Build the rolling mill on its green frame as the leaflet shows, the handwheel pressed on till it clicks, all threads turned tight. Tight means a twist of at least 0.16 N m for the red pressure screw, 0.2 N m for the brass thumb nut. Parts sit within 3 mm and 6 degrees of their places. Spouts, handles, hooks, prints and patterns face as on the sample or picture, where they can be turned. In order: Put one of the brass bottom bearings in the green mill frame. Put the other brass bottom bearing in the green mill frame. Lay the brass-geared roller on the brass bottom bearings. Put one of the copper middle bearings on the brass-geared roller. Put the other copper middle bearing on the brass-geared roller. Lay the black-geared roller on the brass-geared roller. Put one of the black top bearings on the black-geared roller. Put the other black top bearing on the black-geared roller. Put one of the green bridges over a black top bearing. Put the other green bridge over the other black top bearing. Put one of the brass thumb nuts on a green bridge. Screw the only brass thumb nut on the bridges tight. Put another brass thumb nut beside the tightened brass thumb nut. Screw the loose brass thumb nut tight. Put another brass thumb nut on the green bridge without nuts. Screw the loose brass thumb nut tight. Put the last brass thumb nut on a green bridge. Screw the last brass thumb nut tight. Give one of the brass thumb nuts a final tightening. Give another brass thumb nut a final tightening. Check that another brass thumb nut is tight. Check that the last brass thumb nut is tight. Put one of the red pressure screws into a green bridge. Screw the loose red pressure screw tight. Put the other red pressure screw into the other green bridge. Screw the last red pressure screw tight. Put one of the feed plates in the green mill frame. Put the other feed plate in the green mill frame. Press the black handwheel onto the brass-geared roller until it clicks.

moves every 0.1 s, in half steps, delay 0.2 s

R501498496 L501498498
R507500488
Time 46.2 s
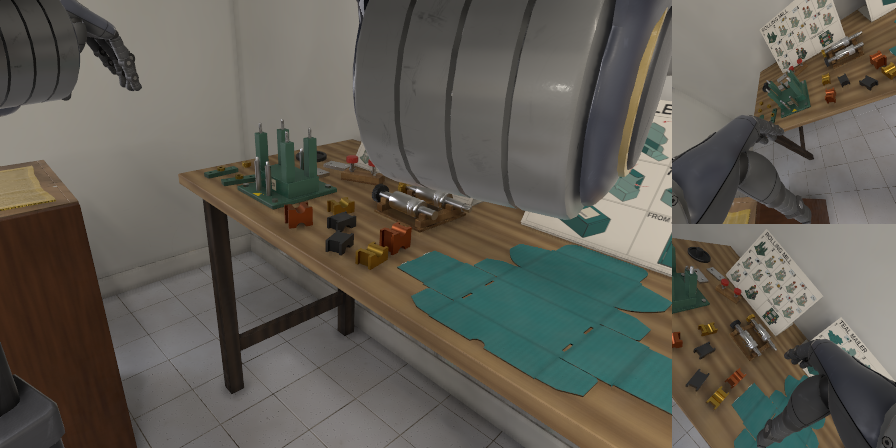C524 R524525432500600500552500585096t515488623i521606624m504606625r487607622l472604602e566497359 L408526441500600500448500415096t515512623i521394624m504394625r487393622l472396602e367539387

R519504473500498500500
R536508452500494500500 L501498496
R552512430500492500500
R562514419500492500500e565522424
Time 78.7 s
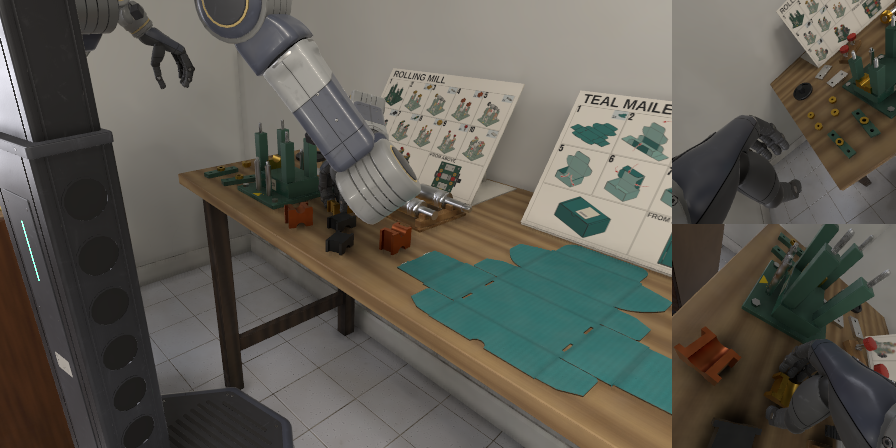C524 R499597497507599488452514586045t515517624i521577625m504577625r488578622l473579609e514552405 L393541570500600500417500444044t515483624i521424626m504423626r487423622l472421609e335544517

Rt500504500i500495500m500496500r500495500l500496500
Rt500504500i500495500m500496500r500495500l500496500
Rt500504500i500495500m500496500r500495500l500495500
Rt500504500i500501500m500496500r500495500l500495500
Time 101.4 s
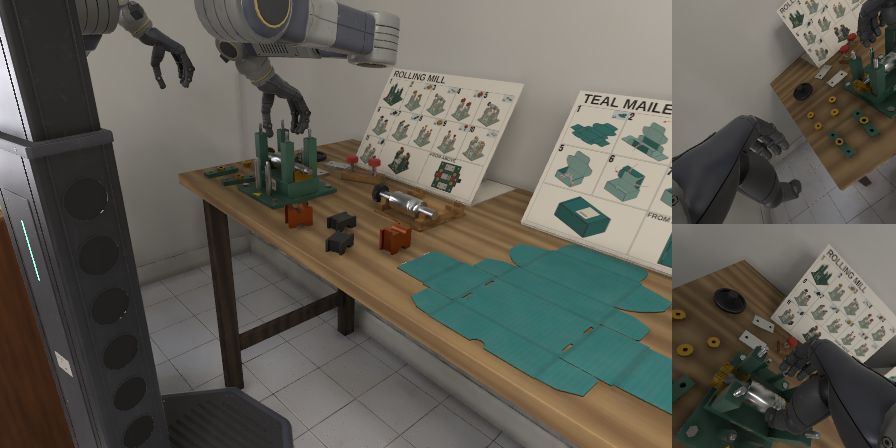C524 R467561532500600500577500564051t515515624i521580626m504581625r487581621l472583609e517509480 L393541570500600500417500444044t515483624i521424626m504423626r487423622l472421609e335544517

R551458433500462500500t499493501e579476416
R562492419500454500500e591488379
R566516412500450500500e584502348
R564528412500450500500e570504323
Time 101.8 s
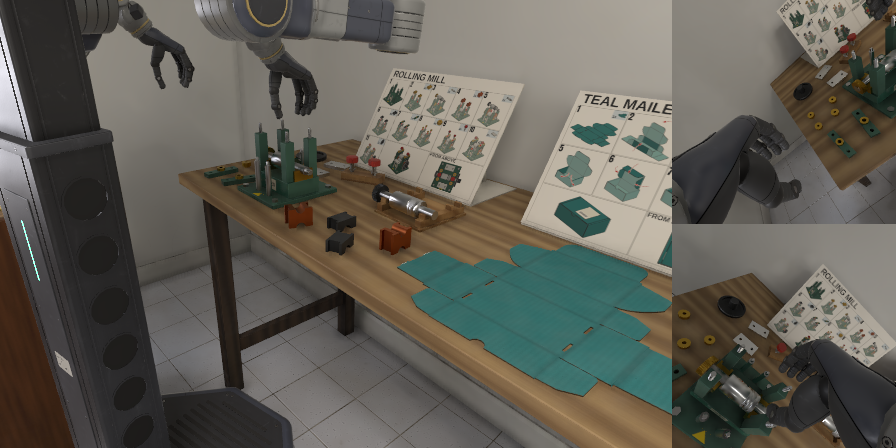C524 R476551521500600500561500579049t515515624i521579625m504579625r487580621l472582609e533503462 L393541570500600500417500444044t515483624i521424626m504423626r487423622l472421609e335544517

R562532415498452501500
R562532415498452501500
R560532415500450500500e490472292
R561530417500452500500e469438317
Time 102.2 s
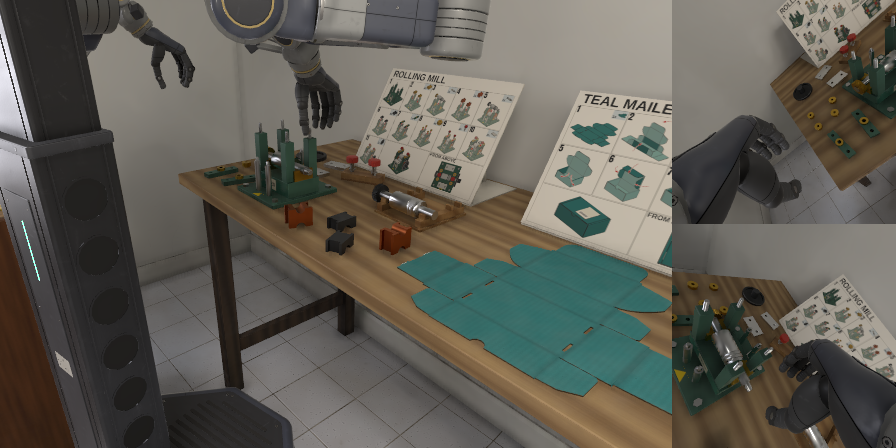C524 R488556505500600500532500595050t515514625i521579625m504579625r487580621l472582609e543504432 L393541570500600500417500444044t515483624i521424626m504423626r487423622l472421609e335544517

R554524428500458500500e458420366
R546522438501464502500e459406418
R542520446501466502500
R542518452502470499500
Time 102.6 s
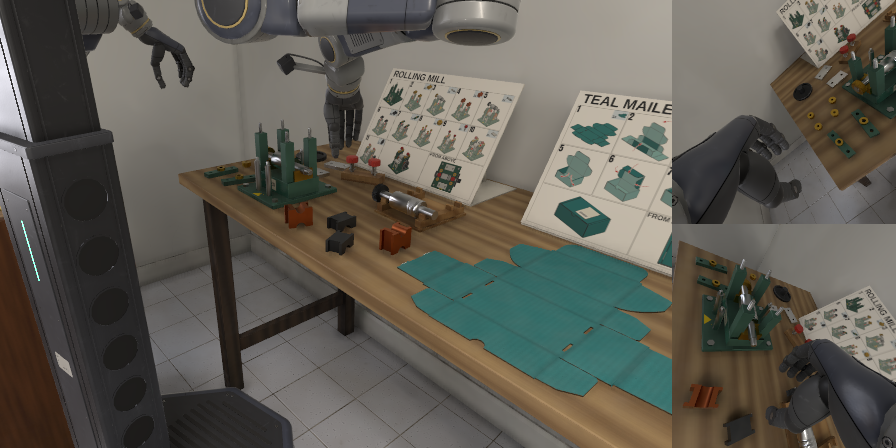C524 R501563485500600499493501600050t515514625i521579625m504579625r487580621l472582609e535487390 L393541569500600500417500444044t515483624i521424626m504423626r487423622l472421609e335544517

R539516455501474498500e473480466
R534516454499474498500e474524454
R537520447500468500500e468562441
R547526432500460500500e460574437
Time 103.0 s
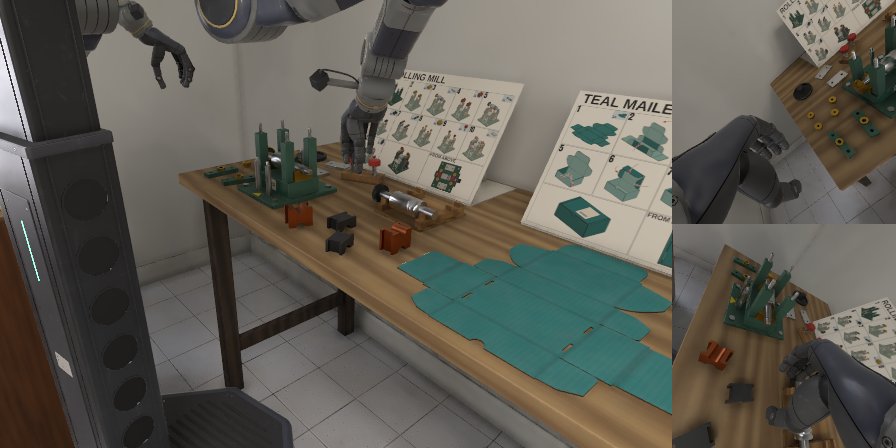C524 R510567475501600499472501596050t515514625i521579625m504579625r487580621l472582609e528482381 L393541570500600500417500444044t515483624i521424626m504423626r487423622l472421609e335544517

R554532423500454500500e465568454
R554540423500452500500e478556475
R547546434500458500500
R531544457500472500500
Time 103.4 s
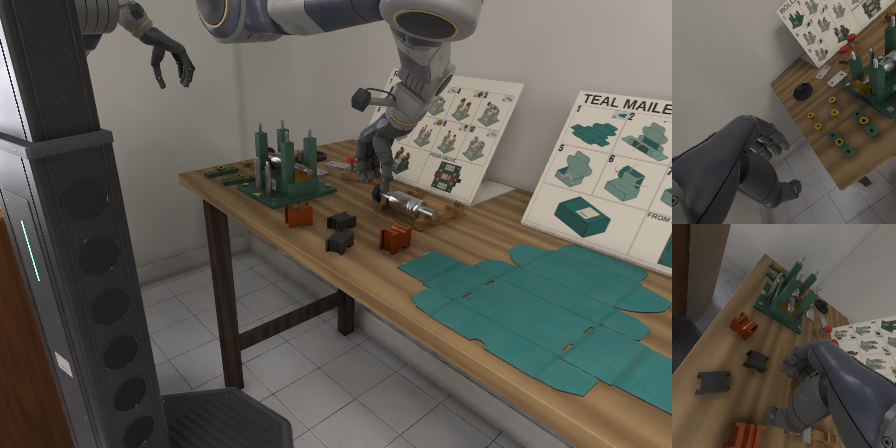C524 R519573462500600500449500586050t515514625i521579625m504579625r487580621l472582609e522493371 L393541570500600500417500444044t515483624i521424626m504423626r487423622l472421609e335543517

R514534477498486499500
R503518491498494499500
hold
hold
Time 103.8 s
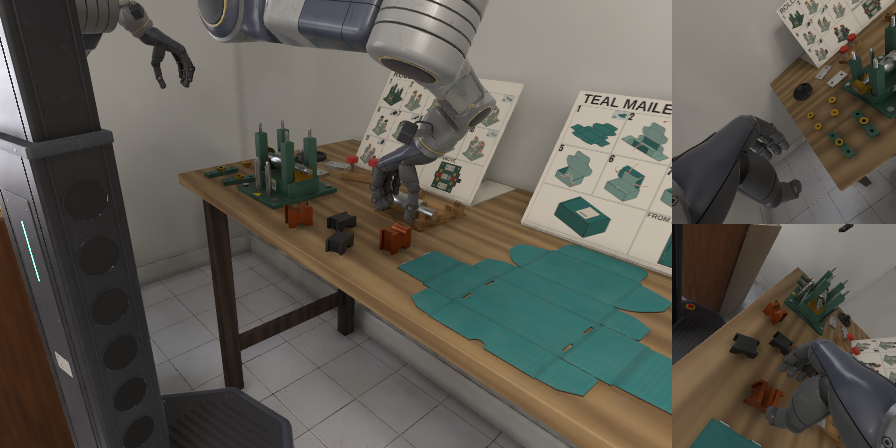C524 R527582452500600500431500573050t515514625i521579625m504579625r487580621l472582609e520502370 L394541570500600500417500444044t515483624i521424626m504423626r487423622l472421609e335543517

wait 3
R500498500
hold
hold
R498512501502500499500
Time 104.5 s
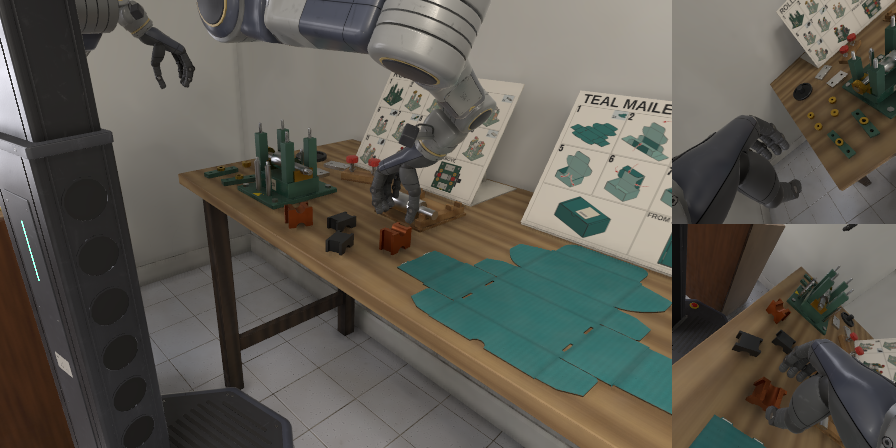C524 R527582452500600500431500572050t515514625i521579625m504579625r487580621l472582609e521502371 L394541570500600500417500444044t515483624i521424626m504423626r487423622l472421609e335543517

R498526501
R499534498e504518507
R499538498e507516510
R500536500
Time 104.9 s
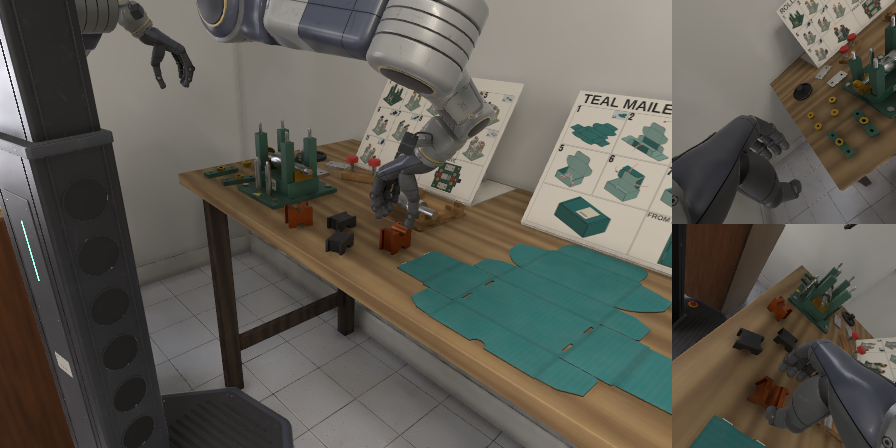C524 R527587452500600500431500572050t515514625i521579625m504579625r487580621l472582609e521505371 L393541570500600500417500444044t515483624i521424626m504423626r487423622l472421609e335544517

R500528500
R498516499
hold
hold
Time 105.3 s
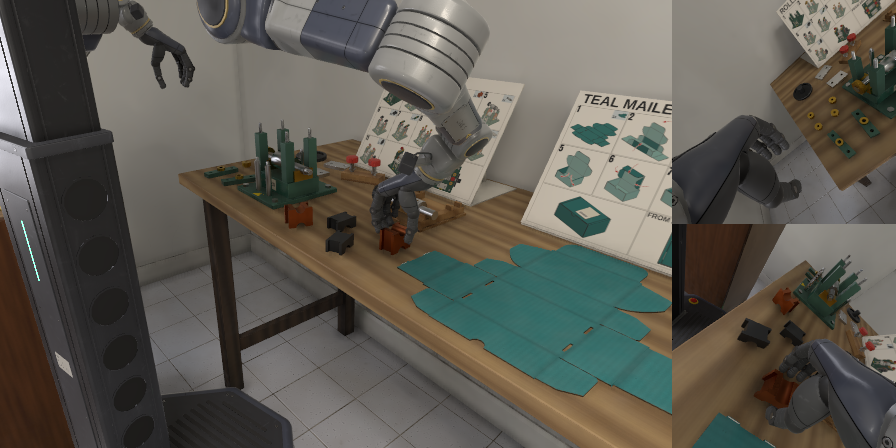C524 R527593453500600500431500572050t515514625i521579625m504579625r487580621l472582609e521508372 L394541570500600500417500444044t515483624i521424626m504423626r487423622l472421609e335544517

hold
Rt500506500i500495500m500495500r500495500l500494500
hold
Ri500495500m500495500r500495500l500494500
Rt500505500i500495500m500495500r500495500l500494500
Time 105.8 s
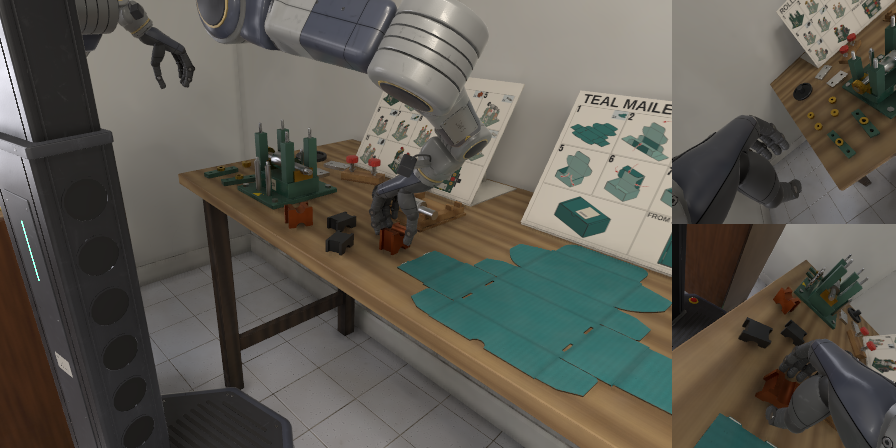C524 R527593452500600500431500572045t515517625i521576625m504576625r487577621l472578609e521508372 L394541570500600500417500444044t515483624i521424626m504423626r487423622l472421609e335544517

Rt500504500i500495500m500495500r500495500l500494500
Rt500504500i500495500m500495500r500495500l500494500
Rt500505500i500495500m500495500r500495500l500495500
Rt500502500i500499500m500499500r500494500l500496500
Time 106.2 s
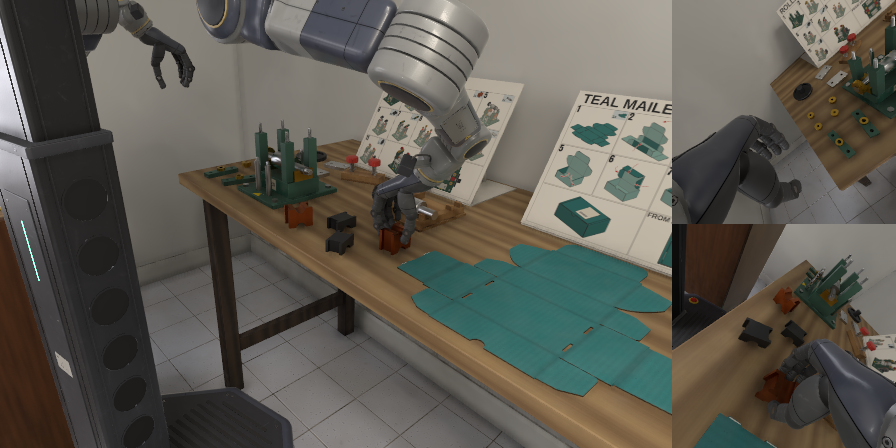C524 R527593452500600500431500572033t515522625i521570626m504570625r487571621l472571609e521508372 L394541570500600500417500444044t515483624i521424626m504423626r487423622l472421609e335544517

Rt501511498i500495499m500498499r500499500
Rt502521494i499490497m500495498r500498499
Rt502527491i499487496m500493497r500497499
Rt501525492
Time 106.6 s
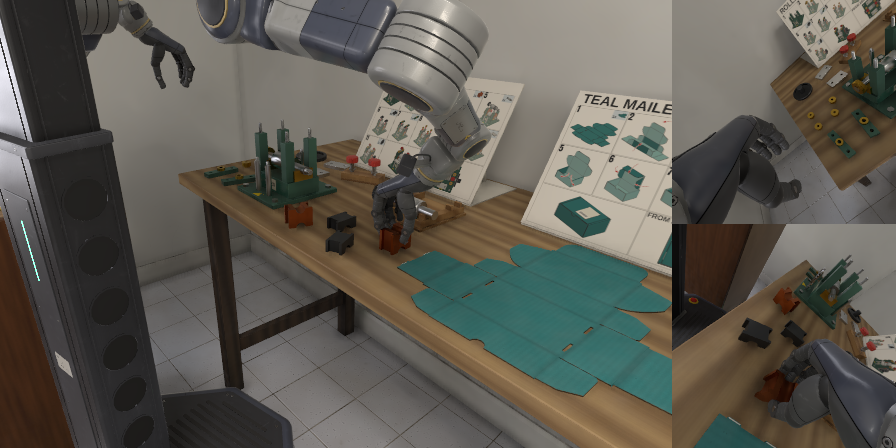C524 R527593453500600500431500572031t515523625i521569626m504569626r487568622l472567609e521508372 L393541570500600500417500444044t515483624i521424626m504423626r487423622l472421609e335544517

R498488501t501526492i500484496m501491498l500498500
R495472504
R485454519
R466440541e519466513
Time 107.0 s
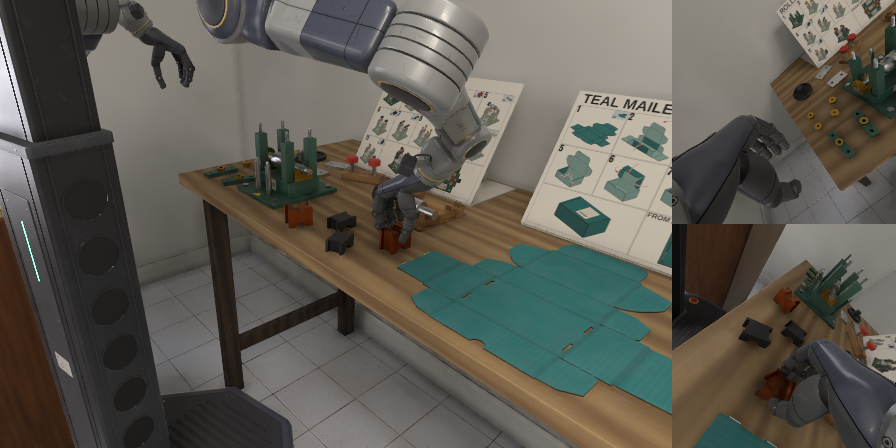C524 R527593452500600500431500572029t516525624i521569625m504568625r487568622l472566609e521508372 L394541570500600500417500444044t515483624i521424626m504423626r487423622l472421609e335544517

R453438558e528464525
R447440566e533468534
R445442568e538466543
R445442568e539466553
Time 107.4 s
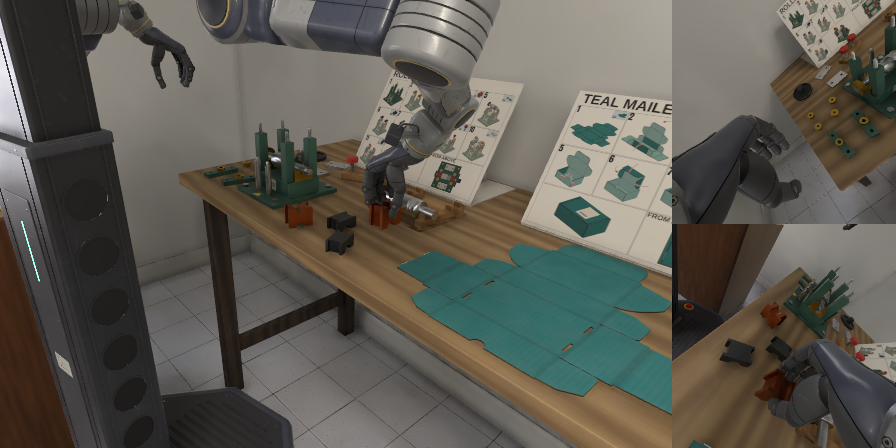C524 R519580462500600500431500572028t516525625i521568626m504568626r487568622l472564609e527500377 L394541570500600500417500444044t515483624i521424626m504423626r487423622l472421609e335543517

R445442568e538464558
R447440568502502499500e536462564
R445442566e532464574
R445442566e529460577
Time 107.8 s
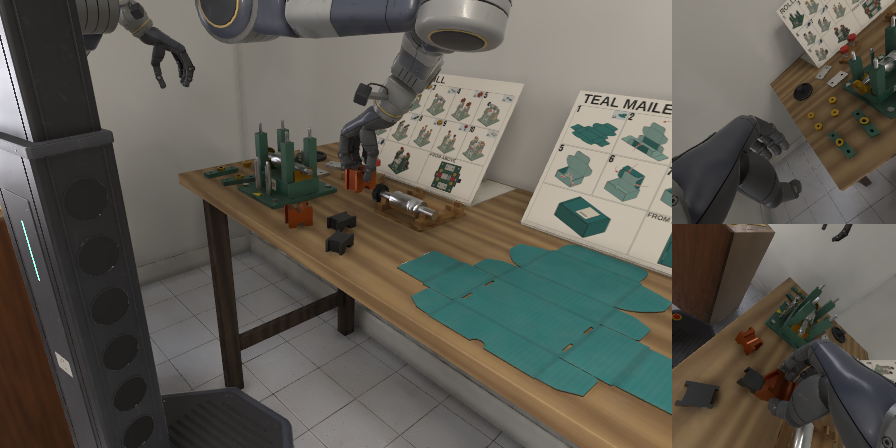C524 R509569476500600500431500572028t516525625i521568626m504568626r487568622l472564609e533494386 L394541570500600500417500444044t515483624i521424626m504423626r487423622l472421609e335543517

R445442566t500526491r501496499e523460585
R447440568e516458589
R447442568e513474586
R447442566500502500500e512504582
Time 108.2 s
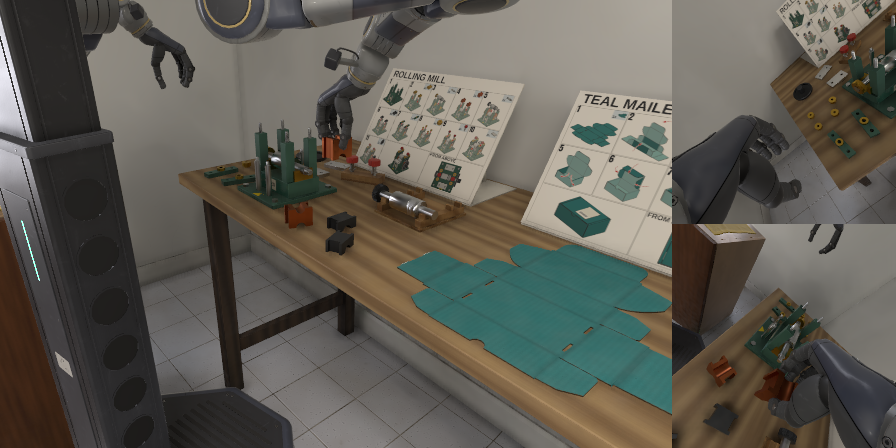C524 R496556493501600500431500573028t516525625i521568626m504568626r487568622l472564609e541483408 L394541570500600500417500444044t515483624i521424626m504423626r487423622l472421609e335544517

R447442566e509510585
R447442566e499488588
R449464561e492478584
R455500553e489492576
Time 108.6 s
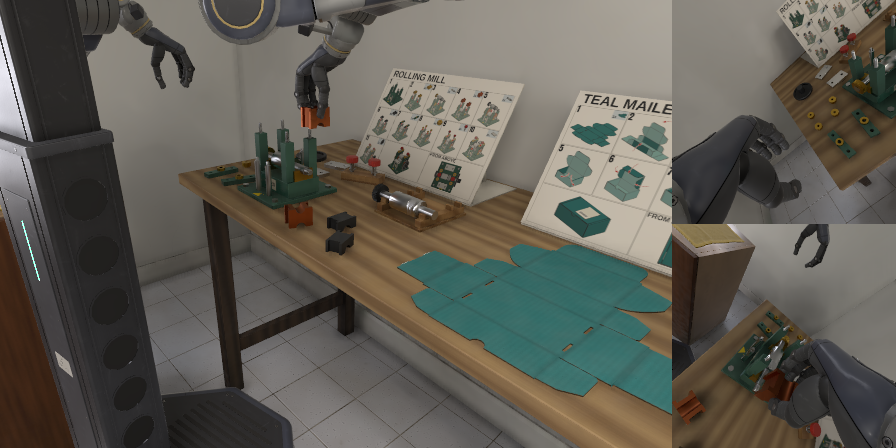C524 R484543509500600499432501573028t516525624i521568626m504568626r488568622l472564609e542481428 L393541570500600500417500444044t515483624i521424626m504423626r487423622l472421609e335544517

R471536536e494512556
R489558514e498522530
R500562500e503530512
R501552496e501526510
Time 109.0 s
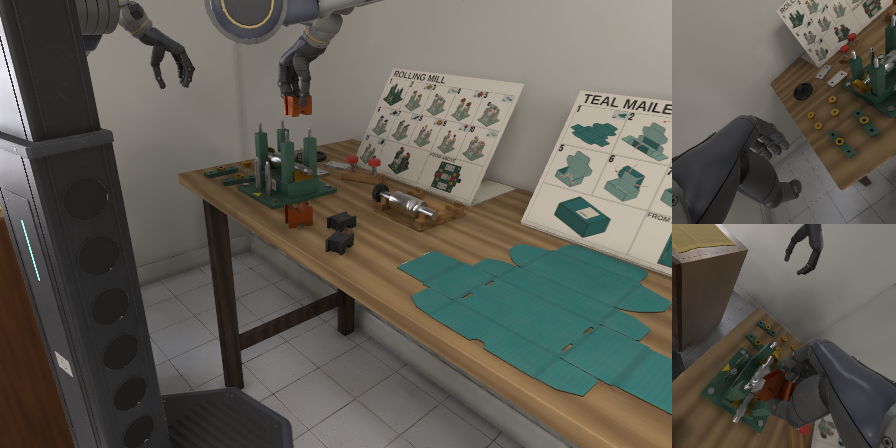C524 R476546519501600499432501573028t516525624i521568626m504568626r488568622l472564609e541482440 L393541570500600500417500444044t515483624i521424626m504423626r487423622l472421609e335544517

R501532496t499526492m500491497e500516506
R501512496e499508502
Re501502498
hold
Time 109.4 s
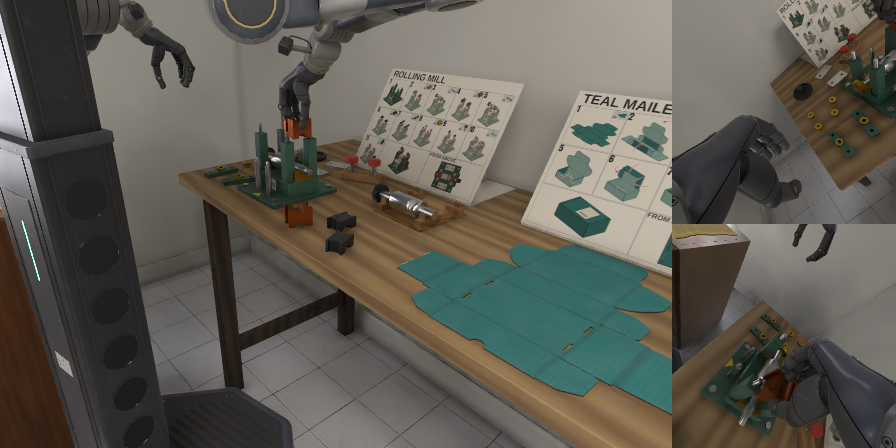C524 R477557519500600500432501573028t515525624i521568626m504568626r488568622l472564609e541486442 L393541570500600500417500444044t515483624i521424626m504423626r487423622l472421609e335544517

hold
R499498498502504501500
R499498498504506501500
R499502496
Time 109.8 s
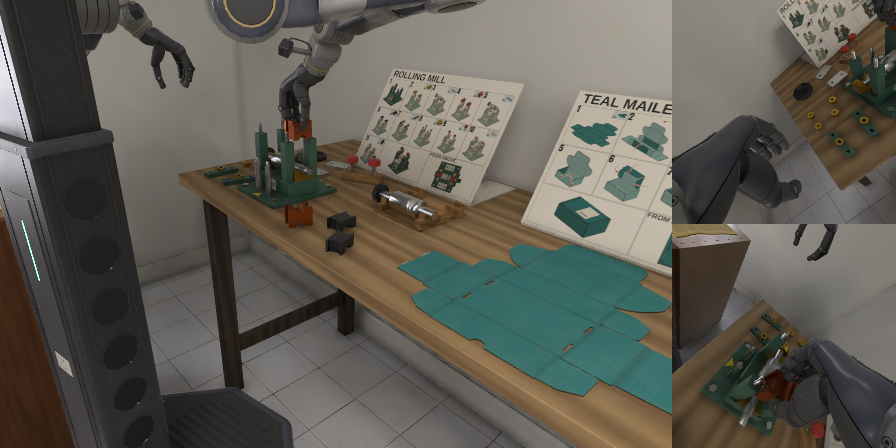C524 R477557519500600500432500574029t515524625i521568626m504568626r488568622l472564609e541486441 L393541570500600500417500444044t515483624i521424626m504423626r487423622l472421609e335544517

R501506496502502499500
R499508498
R499508498
R499504498
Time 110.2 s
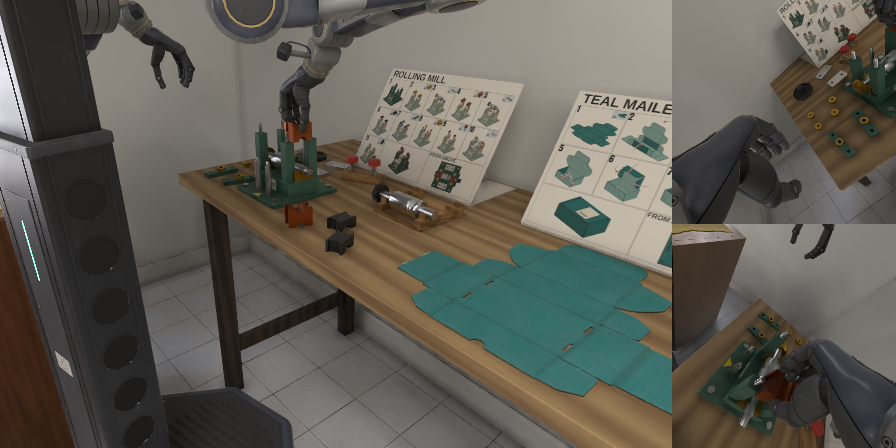C524 R477558519500600502434499576029t515524625i521568626m504568626r488568622l472564609e541487441 L393541570500600500417500444044t515483624i521424626m504423626r487423622l472421609e335544517

hold
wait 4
R501496496
hold
hold
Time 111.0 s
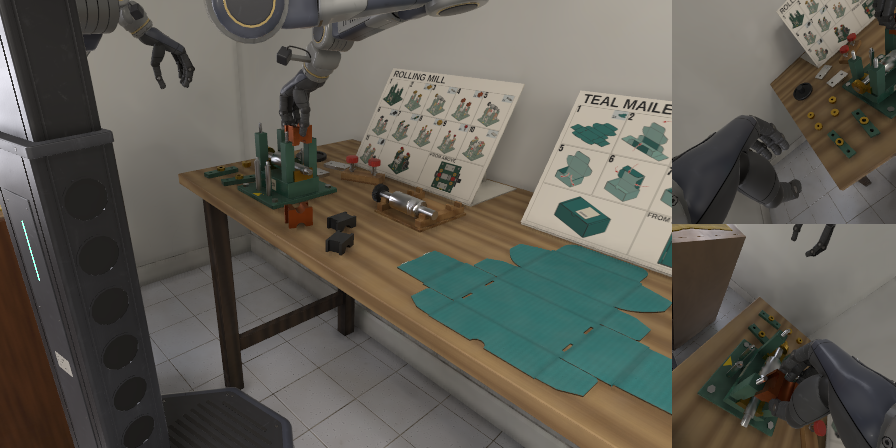C524 R477559519500600502434499575029t515524625i521568626m504568626r488568622l472564609e542487441 L393541570500600500417500444044t515483624i521424626m504423626r487423622l472421609e335544517

R499498496
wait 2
R501500496500502500500
R501510496e496496507
R499526496
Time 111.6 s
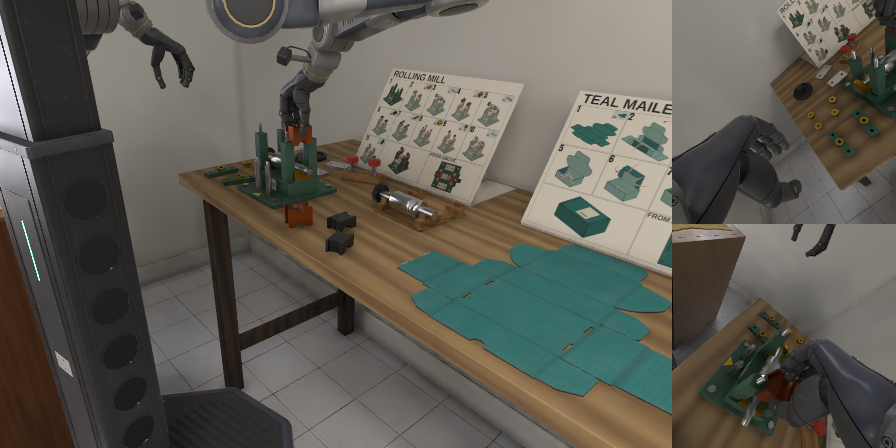C524 R477560519500600502435499576029t515525625i521568626m504568626r488568622l472564609e542487441 L393541570500600500417500444044t515483624i521424626m504423626r487423622l472421609e335544517

R501540496499500498500
R501548496
R501548496
R501540496e497522511
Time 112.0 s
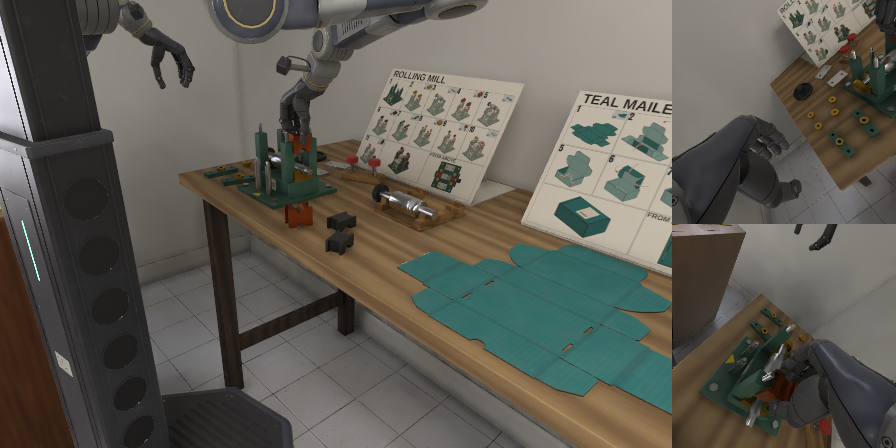C524 R477566519500600502435499576028t515525625i521568626m504568626r488568622l472564609e541490443 L393541570500600500417500444044t515483624i521424626m504423626r487423622l472421609e335544517

R501526496e500510506
R501510496t501526492m500491496
hold
hold
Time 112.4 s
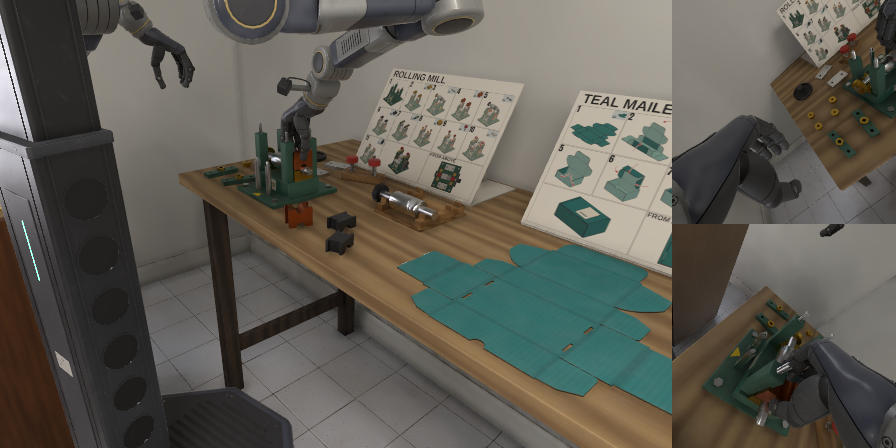C524 R477574519501600502435499576028t515525625i521568626m504568626r488568622l472564609e541493444 L393541570500600499417500444044t515483624i521424626m504423626r487423622l472421609e335543516

hold
R501500496t501513497i500493498m500495498r500498500
Rt500501500i500500501m500500501r500500501
Rt500499500i500502500m500502500r500502500l500502500
Rt500497500i500502500m500503500r500503499l500503500
Rt500496499i500503499m500503499r500504499l500505500
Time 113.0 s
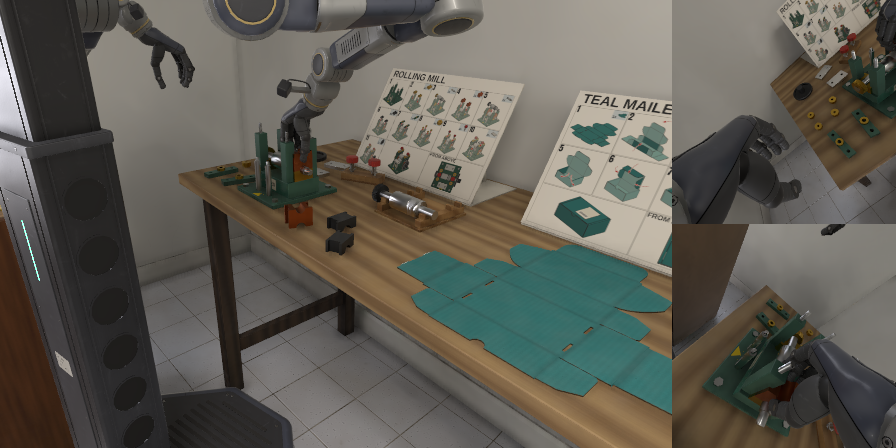C524 R477574519501600502435499576031t515524625i521570626m504569626r487569622l472564609e541493444 L393541570500600500417500444044t515483624i521424626m504423626r487423622l472421609e335543516

Rt500493499i500507499m500507499r500507500l500512500
Rt500495500i500506500m500507500r500505500
Rt500498500i500503500m500503500
R499488498i500499500
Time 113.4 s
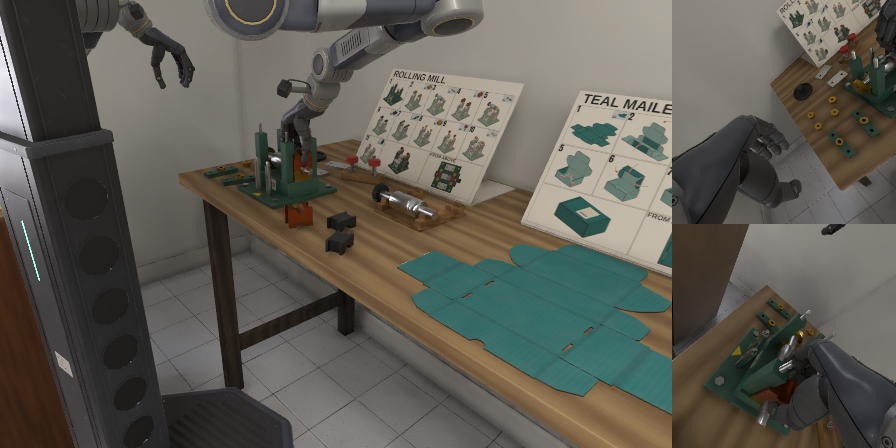C524 R477575519501600501435499576042t515518624i521575625m504575625r487575622l472574609e541494444 L393541570500600500417500444044t515483624i521424626m504423626r487423622l472421609e335543516

R499470498
R499450498m500499500
R499434498e499464490
R499432498e497462490
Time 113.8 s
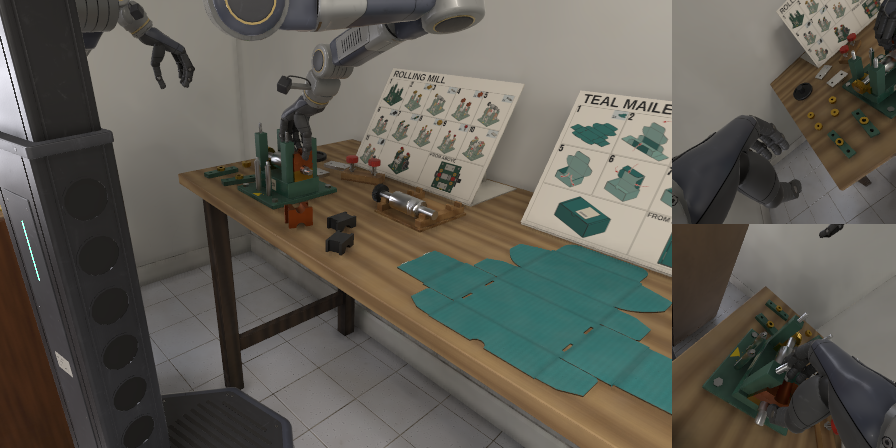C524 R477570519501600501435499576044t515517624i521576625m504577625r487576622l473578609e541491443 L393541570500600500417500444044t515483624i521424626m504423626r487423622l472421609e335543516

R499442498e500474487
R499460498e498484494
hold
R499496496
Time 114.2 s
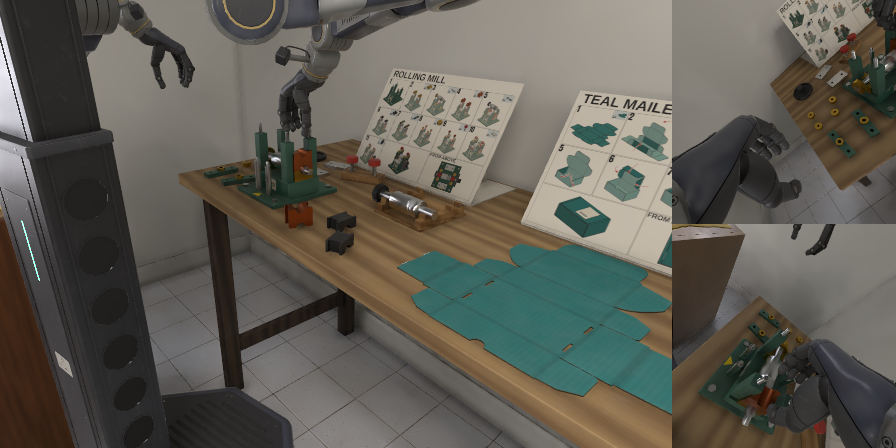C524 R477557519501600502435499576044t515517624i521576625m504576625r487576622l473578609e541484441 L393541570500600500417500444044t515483624i521424626m504423626r487423622l472421609e335544517

hold
hold
R510484491500504500500 L512502484500508500500t500503500i500497500m500497500r501497500l500497500
R522470481500510500500 L528508469500516500500
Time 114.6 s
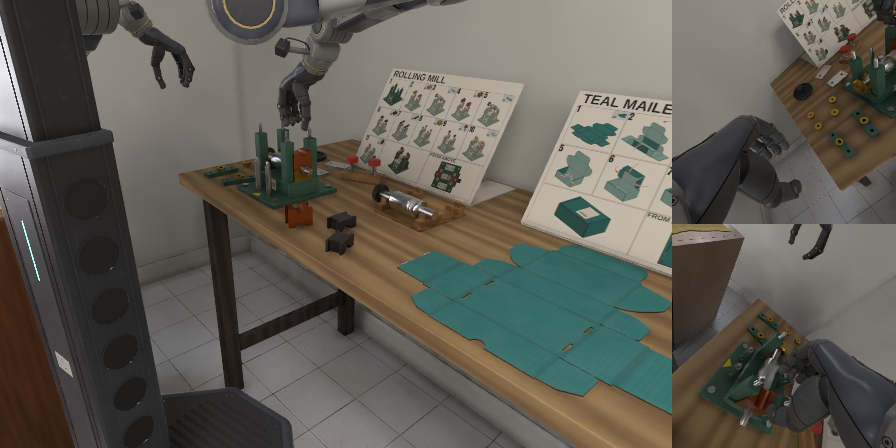C524 R477556519501600502435499576044t515517624i521576625m504576625r487576622l473578609e541484440 L393541570500600500417500444044t515483624i521424626m504423626r487423622l472421609e335544517

R544466460500518500500 L547514448502528499500r500498500e513514496
R566468441501526502500e508498393 L562518434502536499500e516516497
R579476429501532502500e506526373 L568520426500540500500e521518502
R583484427500534500500e495532372 L571522423500542500500e525516507
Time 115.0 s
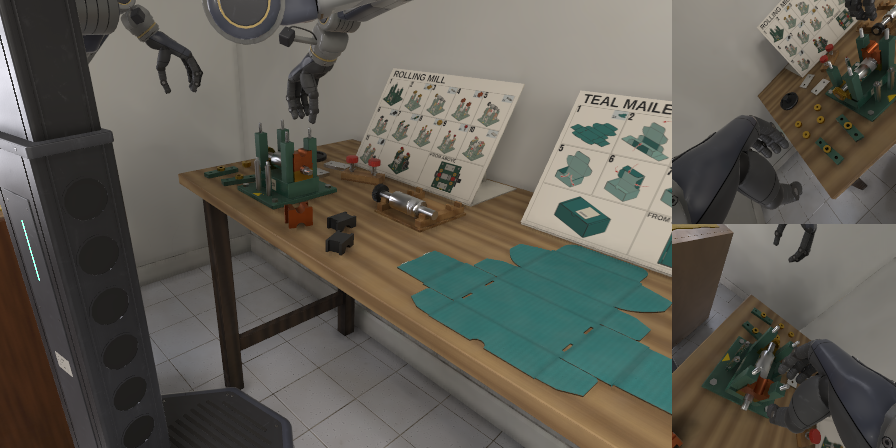C524 R484550513501600501443499582044t515517624i521576625m504576625r487576622l473578609e542480432 L401544562500600500409500458049t515485624i521421626m504420626r488420622l472418609e336546516

R583488429498534501500e480514377 L571522425500542500500
R581490430498534501500e466498385 L568522428500542500500
R580490431498534499500e457492392 L568522428500542500500
R581490428498534501500e448500396 L568522428499542498500
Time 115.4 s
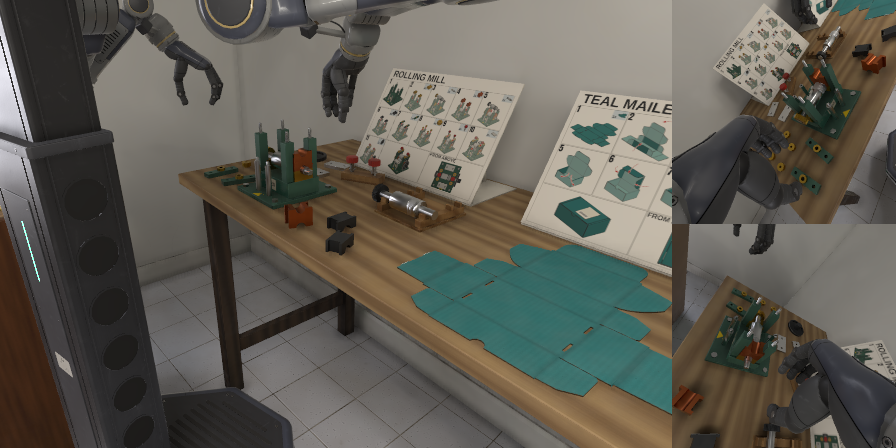C524 R504546495500600501469499595044t515517624i521576625m504576625r487576622l473578609e538484397 L418549544499600500400499493050t515485624i521421626m504420626r487420622l472418609e343550518

R581490428500534500500e442500409 L570522427499542498500
R581490430500534500500e440500418 L570524425499542498500
R581490430498532501500e442500430 L568524426500542500500
R581488430498532501500e443500440 L568522428500542500500
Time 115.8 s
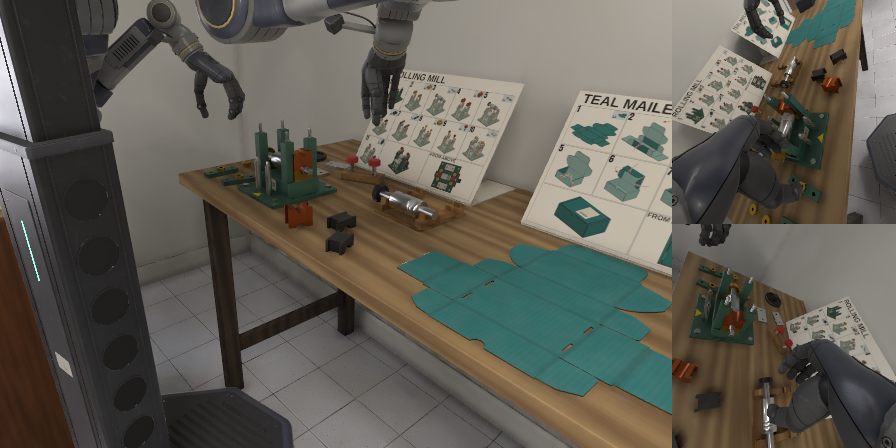C524 R522544480500600501495499600044t515517624i521576625m504576625r487576621l473578609e525484376 L434555527500600500403500525050t515485624i521421626m504420626r487420622l472418609e351551525

R580488431498534501500e446498451 L568522428499542498500
R574490434500532500500e454502464 L568522428499542498500
R557492447499524498500e465500473 L568522428499540498500
R539494463499516498500e480498487 L570522427499540498500
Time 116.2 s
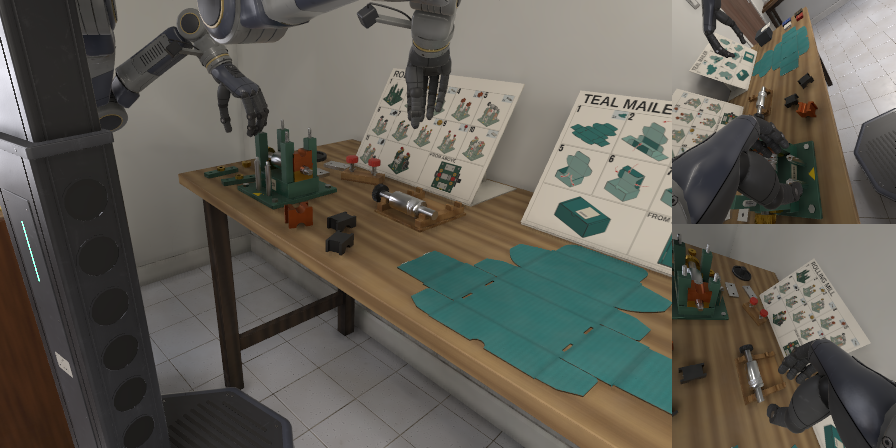C524 R539542464499600501520499598044t515517624i521576625m504576625r487576621l473578609e513485364 L449560511499600500416499555050t515485624i521421626m504420626r487420622l472418609e366550534

R520496482500510500500 L568522428499542498500
L569524430499542498500
R498498501 L567530432499540498500
L564536433499538498500
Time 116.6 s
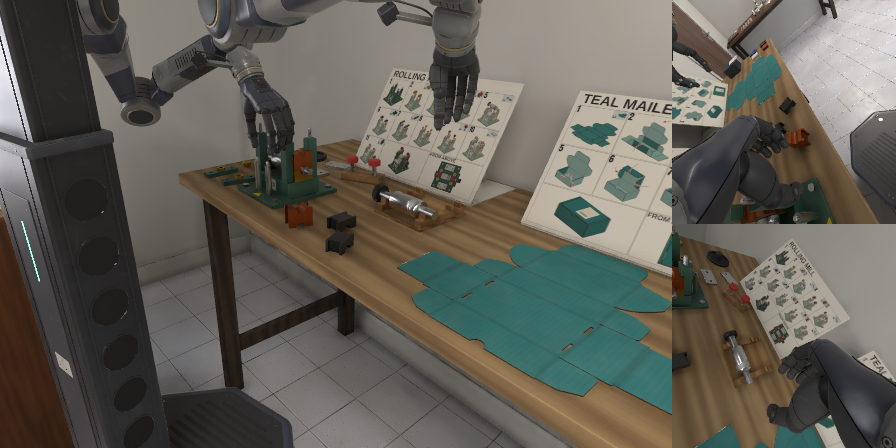C524 R545541459499600501528499596044t515517624i521576625m504576625r487576622l473578609e509485362 L465565495499600500438499578050t515485624i521421626m504420626r487420622l472418609e386548541

L555550440499534498500
L545560453499528498500
L527556471499518498500
L511544488e507506489
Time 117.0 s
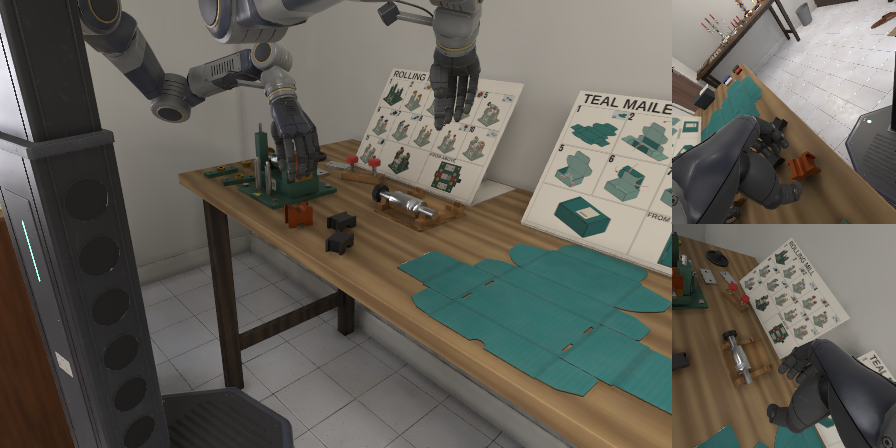C524 R545541459500600501528499596044t515517624i521576625m504576625r487576622l473578609e509485362 L476574483499600501458499591050t515485624i521421626m504420626r487420622l472418609e401546539

L502524499
hold
hold
L498498499500500500500
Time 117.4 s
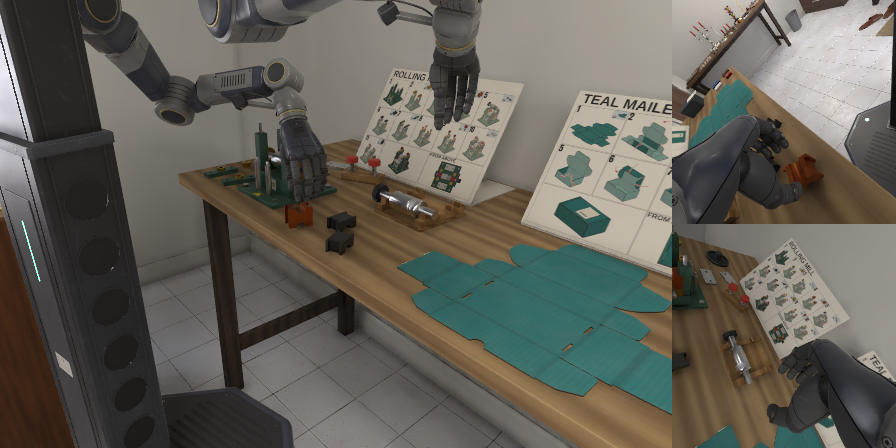C524 R545541460500600501528499596044t515517624i521576625m504576625r487576622l473578609e509484362 L479582480500600500463500593050t515485624i521421626m504420626r487420622l472418609e404547537

hold
hold
L496498501
R496498501 L494498502
hold
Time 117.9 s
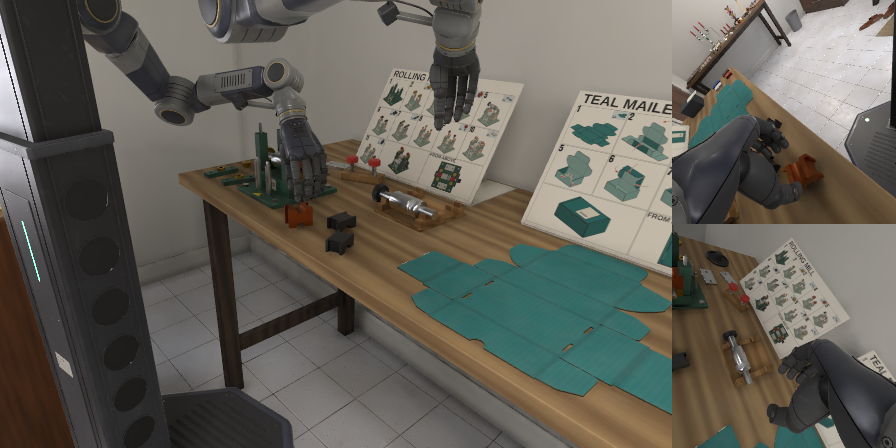C524 R545541459500600501528499596044t515517624i521576625m504576625r487576621l473578609e509485362 L479582480500600500463500593050t515485624i521421626m504420626r487420622l472418609e404547537

hold
hold
L498512501
L496526501498502501500
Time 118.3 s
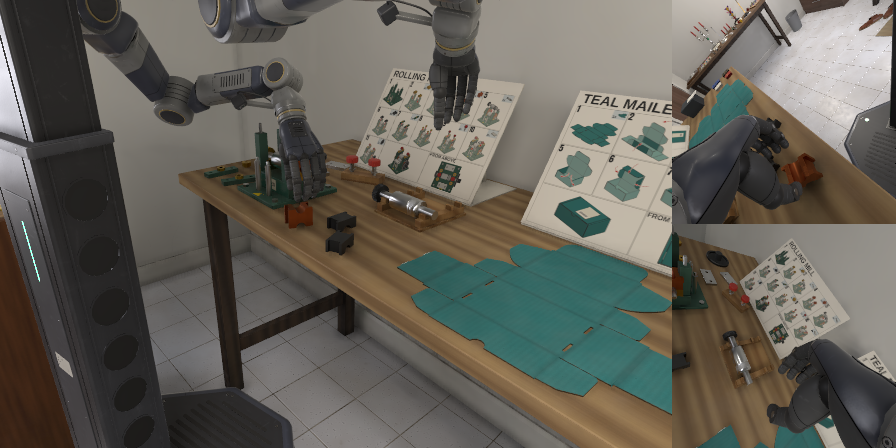C524 R545541460500600501528499596044t515517624i521576625m504576625r487576621l473578609e510484362 L479582480500600500463500593050t515485624i521421626m504420626r487420622l472418609e404548537

L496536501
L498538501
L498536499
L498530499
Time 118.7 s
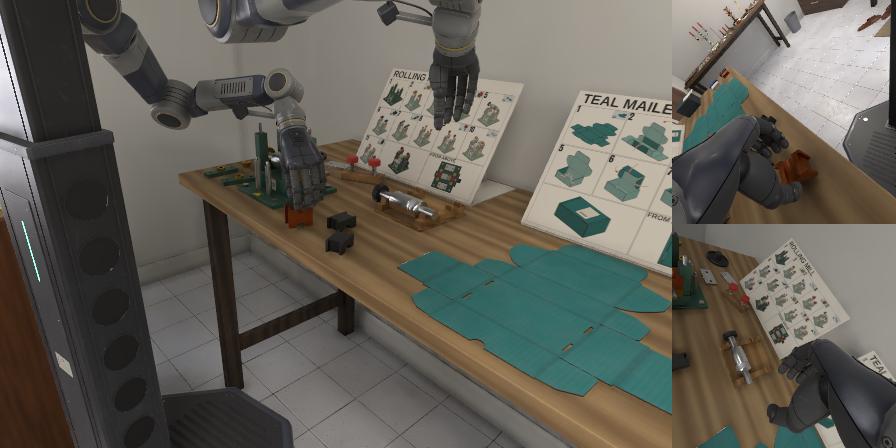C524 R545541460500600501528499596044t515517624i521576625m504576625r487576622l473578609e510484362 L478589480499600499464500593050t515485624i521421626m504420626r487420622l472418609e402550535

L498518499
hold
hold
hold
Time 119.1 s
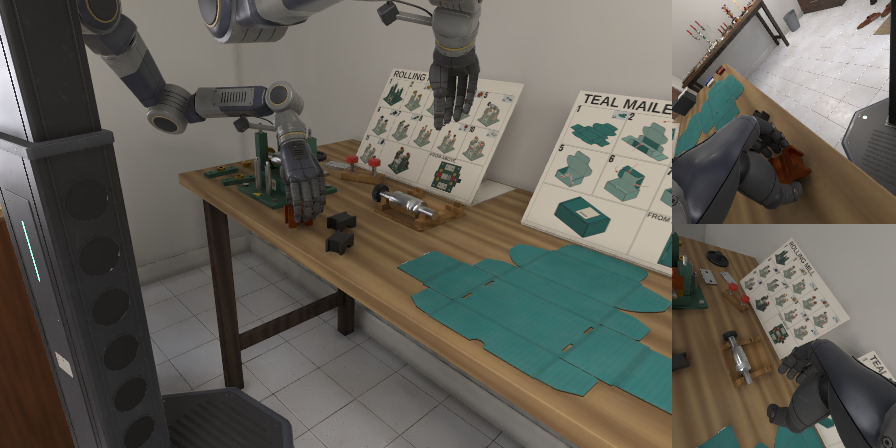C524 R545541460500600501528499596044t515517624i521576625m504576625r487576621l473578609e510484362 L478594480500600500464500593050t515485624i521421626m504420626r487420622l472418609e401552533

Lt500494500i500505500m500506500r500505500l500504500
hold
Li500505500m500506500r500505500l500504500
Lt500496500i500506500m500506500r500506500l500504500
Lt500496500i500506500m500506500r500506500l501505500
Lt500496500i500506500m500506500r500506500l501504500
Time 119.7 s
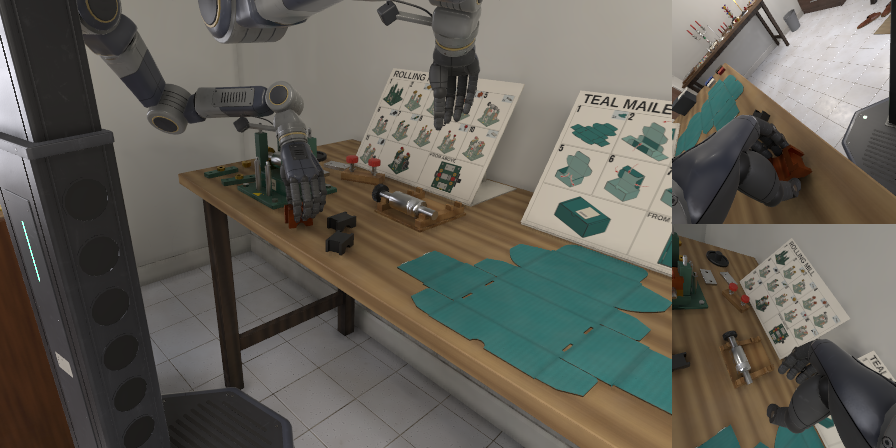C524 R545541460500600501528499596044t515517624i521576625m504576625r487576622l473578609e510484362 L478594480500600500464500593038t515480624i521426626m504427626r487426622l472423609e401552533

Lt500496500i500503500m500501500r500506500l500505500
Lt500495499i500503499m500502499r500506500l500508500
Lt501485496i500507498m500504498r500503499l500507500
Lt502476492i500512496m500507497r501504499
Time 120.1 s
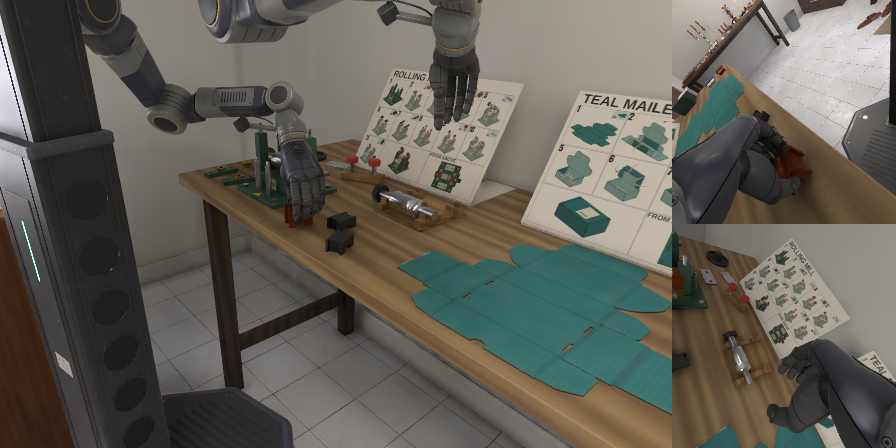C524 R545541460500600501528499596044t515517624i521576625m504576625r487576622l473578609e510484362 L479594480500600500464500593031t515478625i521431626m504431626r487432622l473428609e401552533

L496488501t501474492i500514496r501505498
L498468499m500508498r501504499l500502500
R496498499 L498440499i500515496e514478519
L498410499m500507498r500504499e521468527
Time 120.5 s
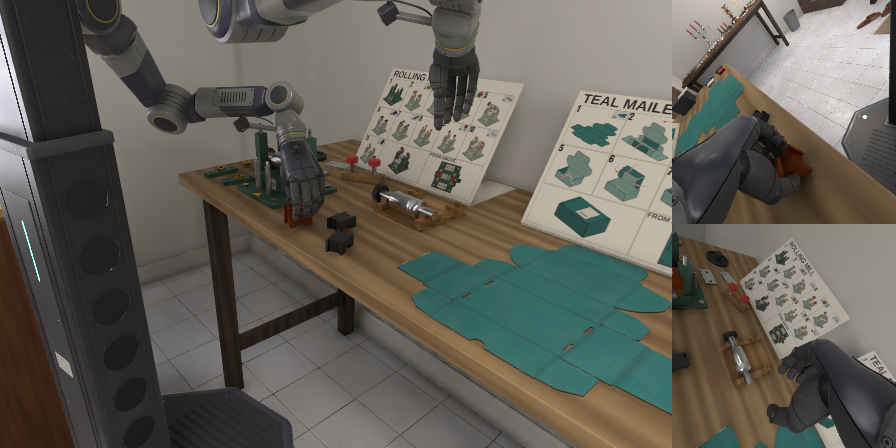C524 R545541460500600501528499596044t515517624i521576625m504576625r487576621l473578609e510484362 L478592480499600500464500593028t516475624i521432625m504432625r488433622l472435609e402551534

L495394506i499514496e526462530
L493390512500498500500e522460531
L487396527500496500500e512460532
L482402545500494500500e499462532
